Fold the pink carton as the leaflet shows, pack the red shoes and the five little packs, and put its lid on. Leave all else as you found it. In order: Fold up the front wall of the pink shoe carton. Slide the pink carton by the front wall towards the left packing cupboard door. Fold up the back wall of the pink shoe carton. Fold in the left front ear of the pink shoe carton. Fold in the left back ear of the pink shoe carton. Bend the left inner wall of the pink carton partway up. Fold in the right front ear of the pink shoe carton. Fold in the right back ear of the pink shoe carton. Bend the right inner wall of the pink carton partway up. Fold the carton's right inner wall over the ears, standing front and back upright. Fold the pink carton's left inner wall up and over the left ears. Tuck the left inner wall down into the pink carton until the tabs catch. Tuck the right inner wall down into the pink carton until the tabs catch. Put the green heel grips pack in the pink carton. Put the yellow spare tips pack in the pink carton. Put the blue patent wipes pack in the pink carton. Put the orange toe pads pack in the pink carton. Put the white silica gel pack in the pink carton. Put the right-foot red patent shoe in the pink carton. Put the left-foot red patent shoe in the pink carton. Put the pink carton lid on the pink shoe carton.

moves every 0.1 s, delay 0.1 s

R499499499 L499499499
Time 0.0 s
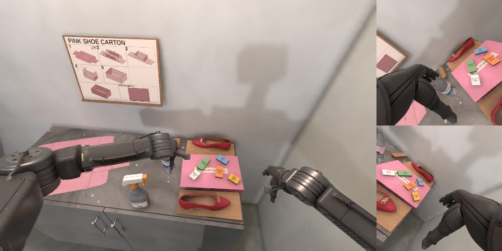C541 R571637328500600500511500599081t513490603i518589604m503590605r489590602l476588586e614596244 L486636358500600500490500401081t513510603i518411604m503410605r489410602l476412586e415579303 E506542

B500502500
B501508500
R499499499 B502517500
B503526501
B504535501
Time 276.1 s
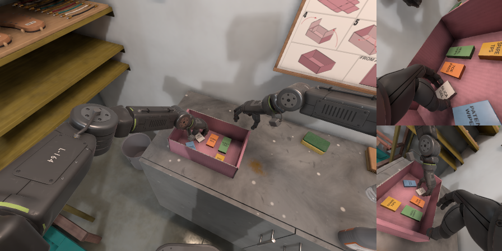C551 R555622354500600500425500566053t513507604i520572605m505572605r491533556l482533550e613555282 L514657365500600500416500445039t513488604i520436606m505437605r491464547l482465543e446574310 E502551

R523484502500526500500 L500436497r500501505l501501504
R523484502501526500500 L504430493l500500503e484447507
R524485502501526500500 L508429488500499500500r500500503
R524485502501525500500 L513437480502494499500e491453503
R524484502501525500500 L518447474504489497500r500500502l500500501e492461500
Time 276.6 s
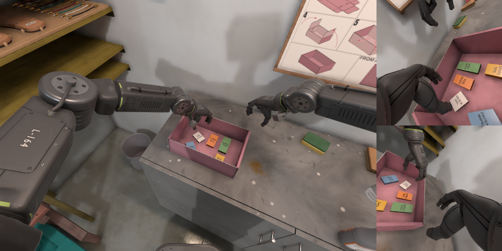C551 R565617356500600501451499587053t513507604i520572605m505572605r491533556l482533550e618551276 L515634364500600500417500445053t513494604i520428606m505428605r491466553l482466548e441556314 E502551

R523484502501525500500 L524454467505484496500e494475499
R523484502501525500500 L530457462506482494500e501485500
R523485502500526500500 L534457459507481493500r500501501l501500501e505490500
R523484502500526500500 L536456457508480493500
R524485502500526499500 L536456456507480493500
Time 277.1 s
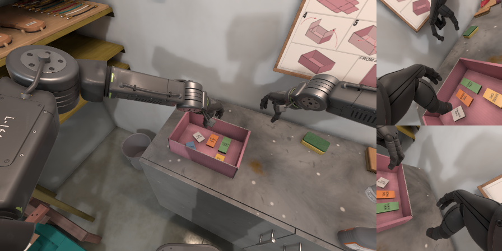C551 R574611357500600501483499598053t513507604i520572605m505572605r491533556l482533550e620550273 L525616352503600507428507431053t513494604i520428606m505428605r491466555l481466549e439545314 E502551

R524485501501525499500 L537456456507480493500l500501500
R523485501501525499500 L536457456507481494500
R523484502501525500500 L535458457507481494500l500501500e545485498
R523484502501525500500 L532462460506483495500
R523484502500525500500 L528467464505485495500
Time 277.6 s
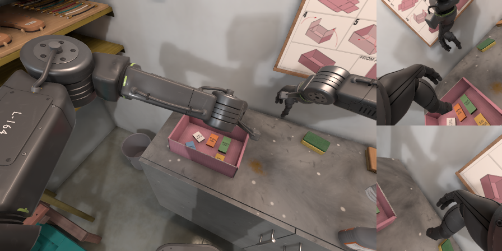C551 R583605358501600502517498599053t513507604i520572605m505572605r491533556l482533550e621548271 L539599336508598518450520416053t513494604i520428606m505428605r491467556l482467550e450541315 E502551

R523484502500525499500 L521476472504489497500
R522485502500525499500e497493505 L514483481503492498500
R521486502500524499500e496494507 L507490489
R519487502501522500500e496492506
R515489501501517500500e497495505 Le503498499
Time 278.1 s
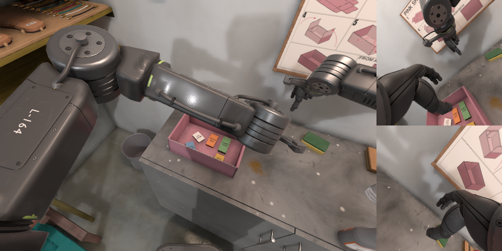C551 R593600359501600501548498588053t513507604i520572605m505572605r491533556l482533550e620547273 L547590327509596525464526410053t513494604i520428606m505428605r491467556l482467550e462537313 E502551

R511492500501512500500
R506494499500507499500
hold
R500498499
hold
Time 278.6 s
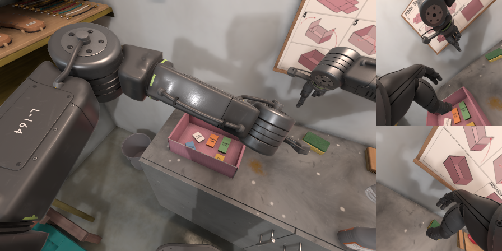C551 R597597359501600502562498579053t513507604i520572605m505572605r491533556l482533550e619545273 L548590326509596525465526410053t513494604i520428606m505428605r491467556l482467550e463536313 E502551

hold
hold
B500499500
B497496500
B491491501
B484483502
